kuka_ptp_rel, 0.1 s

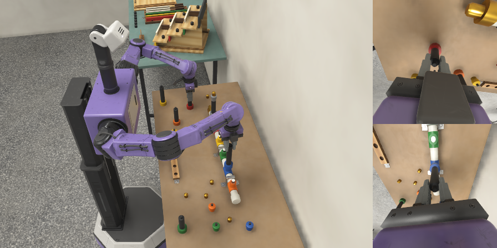R joints 116 28 63 82 85 96 -88, 564 -139 1012, 0 0 -100, 96 27 0, 24. L joints 149 97 20 126 -70 -102 74, 374 376 879, 0 0 -100, 15 -99 0, 23. Torso joints 745. Base. Camera 435 -1176 2146, -4 72 -69, 100 2 -4

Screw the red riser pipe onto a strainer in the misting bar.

R: PTP_REL {A1 0.00, A2 0.33, A3 0.02, A4 0.27, A5 0.34, A6 -0.51, A7 -11.72}
R: GRIP(0.0)
L: PTP_REL {A1 -0.02, A2 0.23, A3 0.23, A4 0.00, A5 0.13, A6 -0.36, A7 0.03}
L: GRIP(0.4)
